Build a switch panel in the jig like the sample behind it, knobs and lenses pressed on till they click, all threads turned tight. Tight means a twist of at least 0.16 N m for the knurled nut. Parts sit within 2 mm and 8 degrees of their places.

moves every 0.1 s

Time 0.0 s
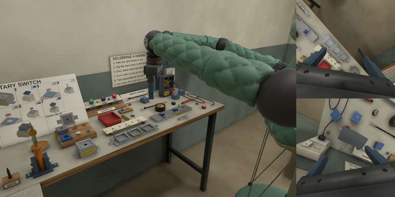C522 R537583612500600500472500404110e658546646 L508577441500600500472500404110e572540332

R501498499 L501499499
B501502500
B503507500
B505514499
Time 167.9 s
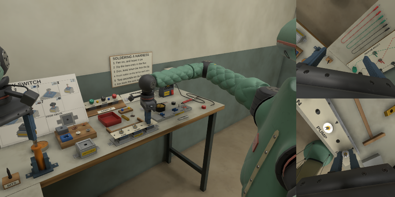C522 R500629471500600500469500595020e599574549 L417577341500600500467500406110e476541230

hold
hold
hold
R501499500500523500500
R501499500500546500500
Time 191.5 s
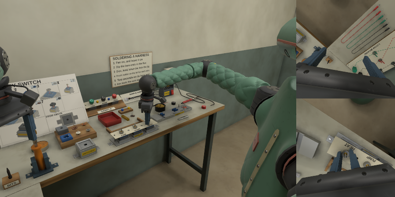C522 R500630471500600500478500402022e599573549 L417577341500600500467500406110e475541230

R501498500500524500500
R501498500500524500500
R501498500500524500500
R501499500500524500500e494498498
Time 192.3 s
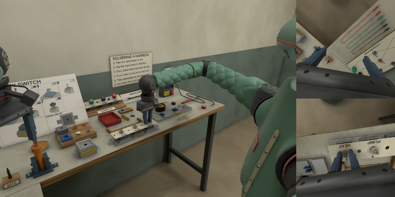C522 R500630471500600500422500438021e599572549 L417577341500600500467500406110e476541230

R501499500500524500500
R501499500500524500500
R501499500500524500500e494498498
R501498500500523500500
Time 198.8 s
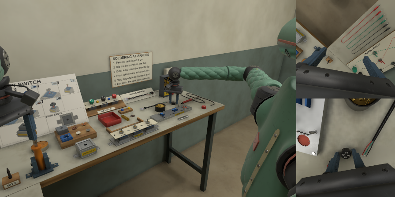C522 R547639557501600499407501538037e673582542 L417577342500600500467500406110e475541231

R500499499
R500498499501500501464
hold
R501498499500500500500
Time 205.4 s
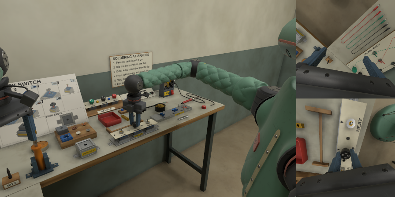C522 R484626459500600501585501447027e578571543 L417577341500600500467500406110e475541231

R502503500
R502498500
R502494500
R502493500
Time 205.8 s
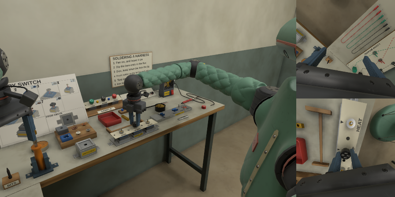C522 R483625459500600500585500447027e578571543 L417578341500600500467500406110e475541231

hold
hold
hold
R501497500
hold
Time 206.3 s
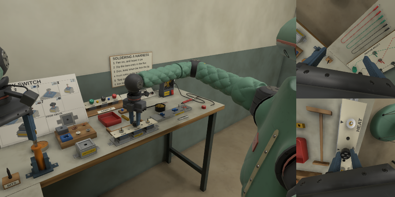C522 R484625459499600500585501447027e579571543 L417577341500600500467500406110e476541230

R501500500
R501503500500500500510
R501503500
Re495500498
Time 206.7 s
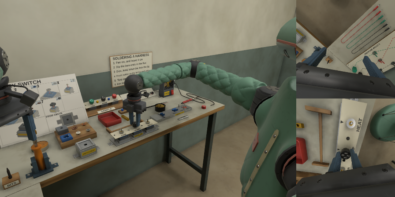C522 R484626459500600500585500447033e579572543 L417577341500600500467500406110e476541230

hold
hold
hold
hold
R501487500
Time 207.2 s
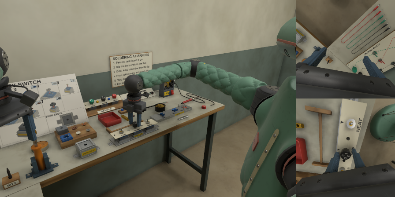C522 R484626459500600500585500447037e579571543 L417577341500600500467500406110e475541230

R499477499500499500500
R486474492499495500500
R471481484498491500500e467493486
R458489478498489501500e456496480
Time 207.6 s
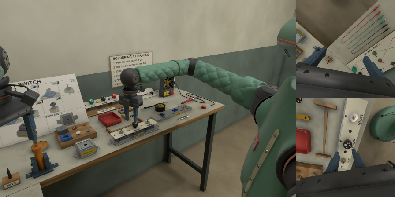C522 R477617456500600498589499454037e572567540 L417577341500600500467500406110e476541230

R453496476498488501500e453499477
R450499474498487502500
R451499475498488502500
R451499474497488502500
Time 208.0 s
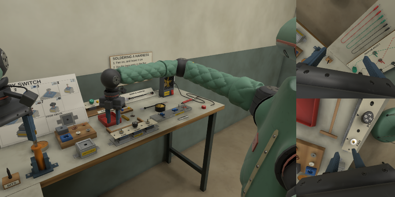C522 R456616446499600495595500470037e553567530 L417577341500600500467500406110e475541230

R451500475497488501500
R451500476498488501500e454504465
R451500475498488501500e457502464
R452500475497488502500
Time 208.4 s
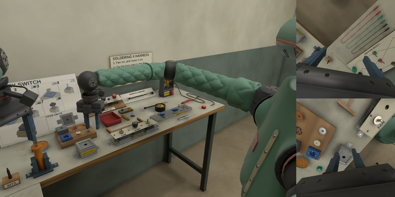C522 R434617435500600491599499488037e535568517 L417577341500600500467500406110e476541230

R452500476497488501500
R452499476498488501500
R451500475498488501500
R451500475497488501500e459508448
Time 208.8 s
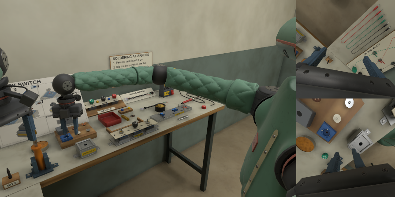C522 R413617425502599488600499506037e519570500 L417577341500600500467500406110e476541230

R451501476497488501500e460506444
R452503476498488501500e462507440
R456507477498488501500e464510438
R470516484498490501500
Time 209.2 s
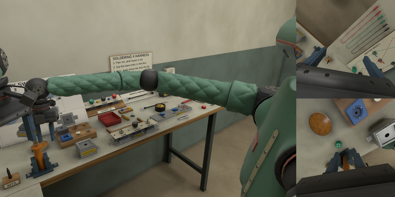C522 R392619414505599484597499524037e504571479 L417577341500600500467500406110e476541230

R485524493499492500500 L502498501
R495522500
R500515501500499501500
R502507501
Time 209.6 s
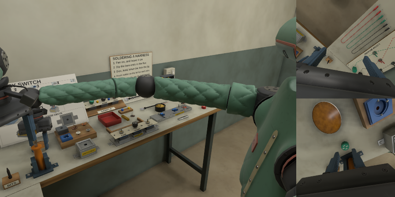C522 R388628412506598484595499531037e501577473 L417577341500600500467500406110e476541231

hold
hold
hold
R501506501
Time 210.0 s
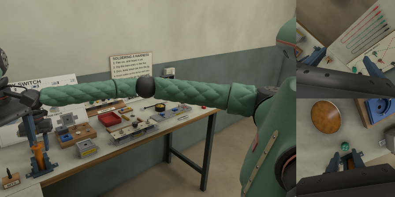C522 R388629412505599484595500531037e501577473 L417577341500600500467500406110e476541230

R501514501
R501518501
R501517501e495512489
R502512501e497509491
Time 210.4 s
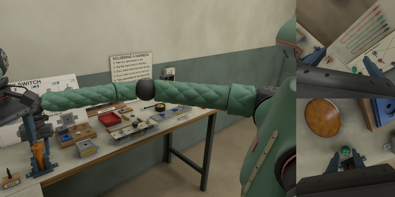C522 R388636412506598484595500531037e501581473 L417577341500600500467500406110e476541230

R502506501e497508491
R501502500e496506489
R501500500
hold
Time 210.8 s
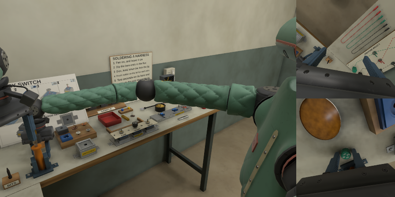C522 R388639412505599484595500530037e501582473 L417577341500600500467500406110e476541230

R502498501499500500463
hold
hold
R501498500
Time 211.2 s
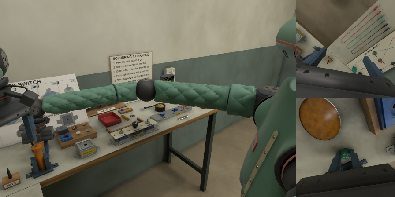C522 R388638412505598483595500531027e502582474 L417577341500600500467500406110e476541230

hold
hold
hold
R502487501500501500500
R502474501500503500500
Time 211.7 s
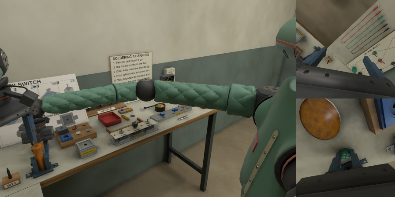C522 R388637412505598483595500530027e502581474 L417577341500600500467500406110e476541230

R503459501500511500500
R508453503500520500500e503480504
R522456510500524500500
R537467517500525500500
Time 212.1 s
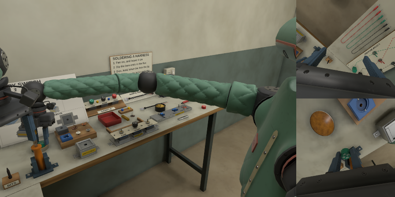C522 R392620414501598483600500506027e505572480 L417577341500600500467500406110e476541230

R547478522500526500500
R550485523499526499500e530496545
R551490523499525499500e531497542
R551491522500525499500e535496541
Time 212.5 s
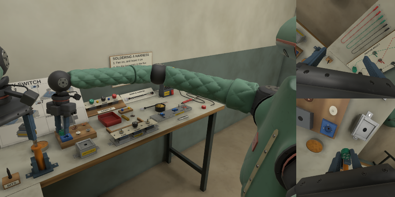C522 R412613423494598483595501468027e521568502 L417577341500600500467500406110e476540230

R553493523500526499500e535497538
R552492523499526499500e535497535
R552492524499526499500e536497533
R552492525500525499500e537497531
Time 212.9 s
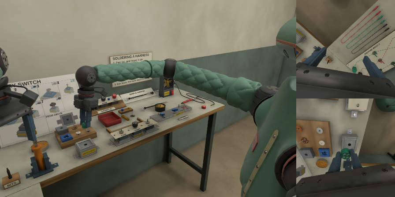C522 R433610432488598486576500435027e538564519 L417577341500600500467500406110e476541230

R552493524500525499500e538497529
R552492523500525499500e538496526
R552493524500526499500e540496525
R549495523500525499500
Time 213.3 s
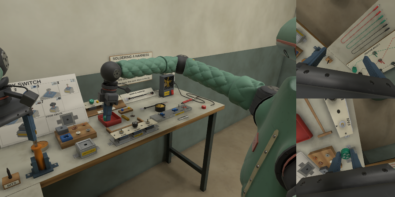C522 R455607442484598491547500412027e557561532 L417577341500600500467500406110e476541230

R540500519500521500500
R530508514500516500500
R516512507500509499500
R505512502
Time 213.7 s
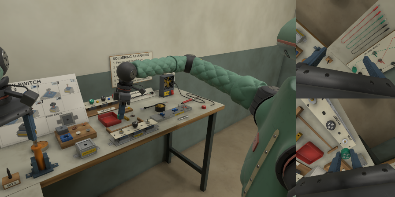C522 R468609448483598495524500403027e568563538 L417577341500600500467500406110e476541230

R501507500
R501502500
hold
hold
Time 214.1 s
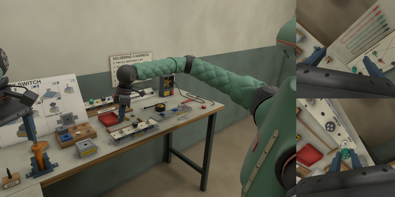C522 R468612448483599495524500403027e568564538 L417577341500600500467500406110e476541230

R501508500500501500500
R501518499
R500522499e495509499
R501520500
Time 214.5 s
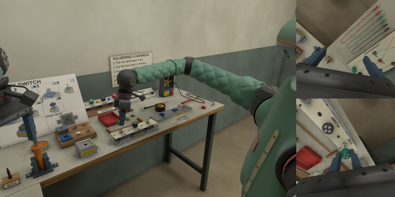C522 R468618448484599496523500403027e567566538 L417577341500600500467500406110e476541230

R501516500
R501511500500501501500
R501507500
R502507500500500500500
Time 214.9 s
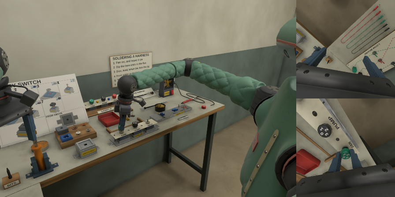C522 R468624448483598496522500403027e568568538 L417577341500600500467500406110e476541230

R502504500
hold
hold
R502502500
R502506500
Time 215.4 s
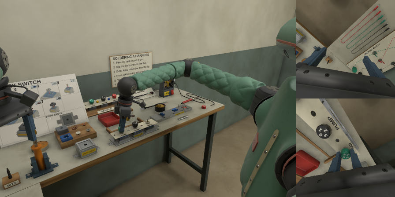C522 R468625448483598496523500403027e567569538 L417577341500600500467500406110e476541230

R502508500
R502510500
R502512500
R502513500
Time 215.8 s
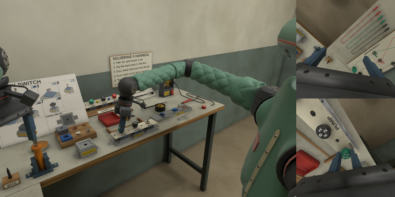C522 R468625447482598496523500403027e568570538 L417577341500600500467500406110e475541230

R502514500
R502513500
R502508500
R502502500
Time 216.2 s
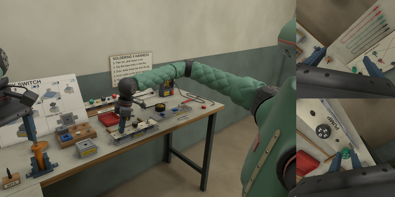C522 R467626448482598496523500403027e567570538 L417578341500600500467500406110e475541231

R502497500
R502493500
R502492500
hold
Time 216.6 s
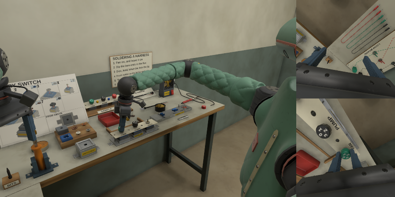C522 R468625448483598495523499403027e568570538 L417577341500600500467500406110e476541230

hold
hold
R501500499
R501503499500500500510
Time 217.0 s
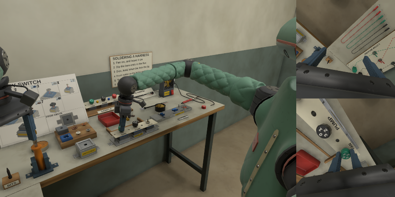C522 R468625448483598496523500403027e568569538 L417577341500600500467500406110e476541230

R501503499
hold
hold
hold
R501499501
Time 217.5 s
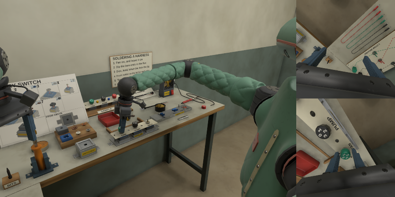C522 R468625447483598496523500403037e567570538 L417577341500600500467500406110e476541230

hold
hold
hold
R501491500e495496497
R501483500e496491497
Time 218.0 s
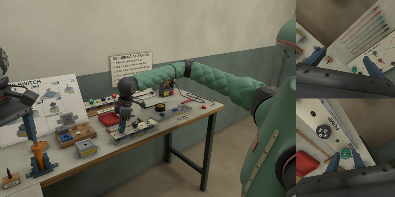C522 R468625448483598495523499403037e568569538 L417577341500600500467500406110e476541230

R501479500
R503481501500499499500
R508484505500498499500
R514491509501497500500
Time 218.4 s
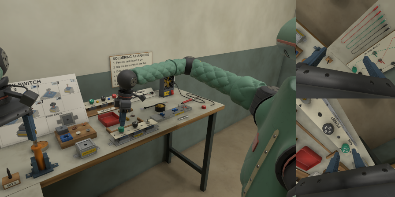C522 R469617448484599495524499403037e569565539 L417577341500600500467500406110e476541230

R517496512500497500500
R518498512500497499500
R518498512500497499500
R518498512500497499500
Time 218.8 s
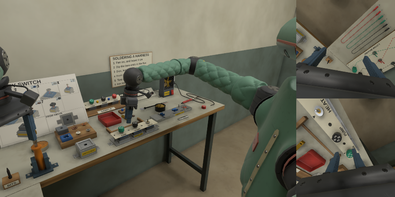C522 R476616453485599495529500404037e577566542 L417577341500600500467500406110e476541230

R519499513500496499500
R521499515501496499500
R526499518501496499500e526503509
R531499521500495499500e532502509
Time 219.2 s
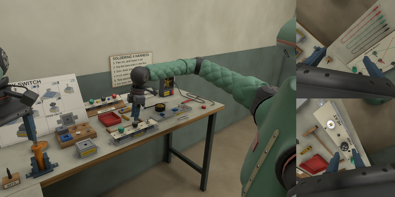C522 R485616460486599495534500406037e588567546 L417577341500600500467500406110e475541230

R536499525500493499500
R540499528501493499500
R543500530501492499500
R545500531501492498500
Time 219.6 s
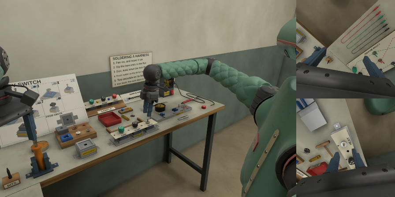C522 R501616471488599494544500410037e609570550 L417577341500600500467500406110e475541230

R546500532501492498500
R545500532501492498500
R545500531501492498500
R546500531501492498500
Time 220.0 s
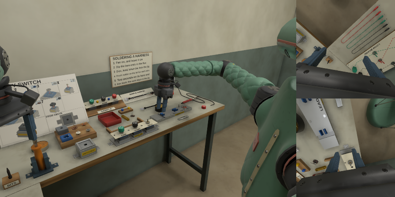C522 R521617485491599494554500416037e635575551 L417577341500600500467500406110e475541230

R544499531501492498500
R545499532501492498500
R545499531502492498500
R545499531502492499500
